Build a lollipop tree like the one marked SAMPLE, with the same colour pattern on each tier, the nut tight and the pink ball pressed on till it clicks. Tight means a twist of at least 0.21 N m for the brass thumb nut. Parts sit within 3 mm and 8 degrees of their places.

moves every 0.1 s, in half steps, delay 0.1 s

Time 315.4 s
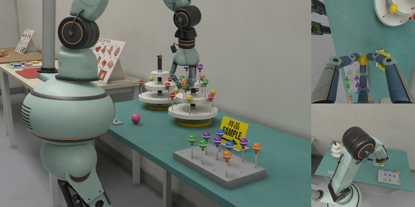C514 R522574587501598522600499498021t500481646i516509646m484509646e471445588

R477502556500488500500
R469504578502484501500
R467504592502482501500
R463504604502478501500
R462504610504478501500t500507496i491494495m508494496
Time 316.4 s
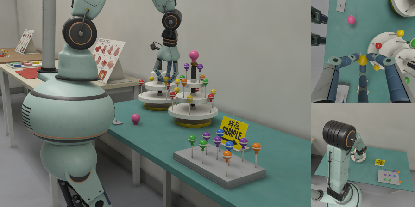C514 R504576637491597522594501533021t500481646i516509646m484509647e465443607

R468512616506478502500
R470514616506478502500
R470516616506478502500
R472518617504478501500
R473518615504480501500
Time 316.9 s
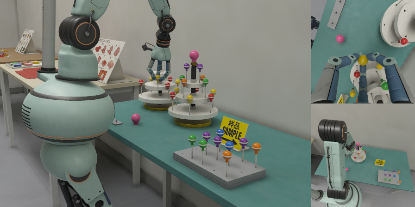C514 R495580669486596522585501552021t500481646i516509646m484509646e466448622

R473520613506484502500
R476522610506486502500i490493495
R480520598504490501500
R483516585504494501500
R487512567
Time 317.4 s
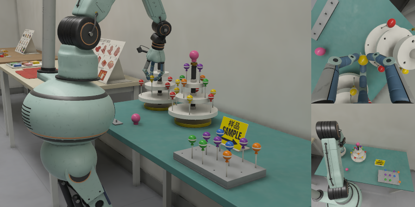C514 R488585698481596522578501563021t500481646i516509646m484509646e467457640

R491510552
R496506528502500501500
R500502508
hold
hold
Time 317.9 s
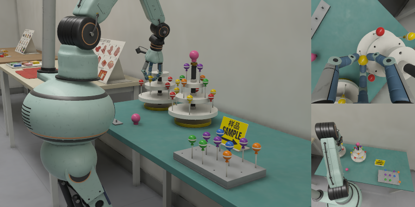C514 R486587707481595523577500564021t500481646i516509646m484509646e467462646

R498508501
R496518501
R496518499
R498512499
R500508500
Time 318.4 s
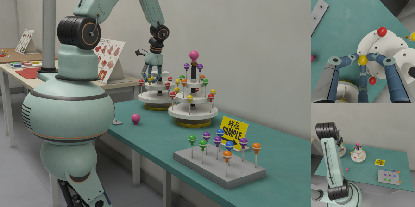C514 R485590707481595523577500563021t500481646i516509646m484509646e468463647

hold
R500500500
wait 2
R502502501
R502504501
R502506499
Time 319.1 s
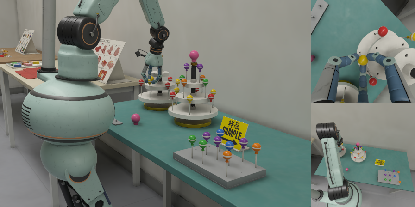C514 R485591707481595523577500563021t500481646i516509646m484509646e468464648

R502506501
R502506501
R502504501
R500504500
R500506500
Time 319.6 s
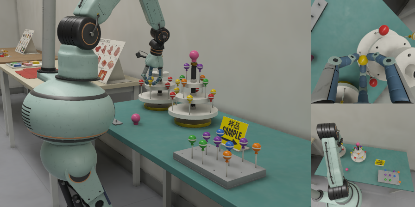C514 R486592707481595523577500563021t500481646i516509646m484509646e469465648

R500510500
R500510500
R500510500
R500510500
R500506500
